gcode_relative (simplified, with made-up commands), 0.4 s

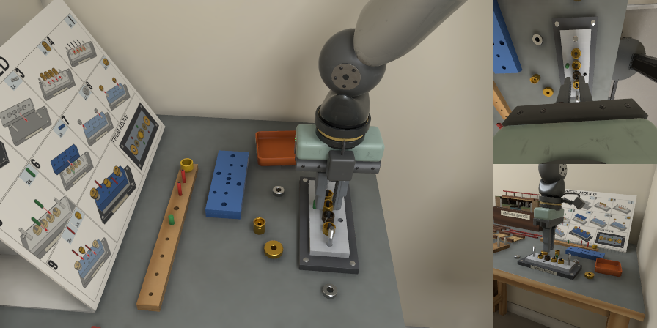R 468 -162 64, 0 0 -100, -100 -5 0, 14. Base. Camera 546 321 532, 7 -76 -64, -100 -9 0

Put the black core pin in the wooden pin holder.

G91 G1 X-3.1 Y-0.2 Z-2.0 A-0.3 B-0.1 C-2.5 S14.5
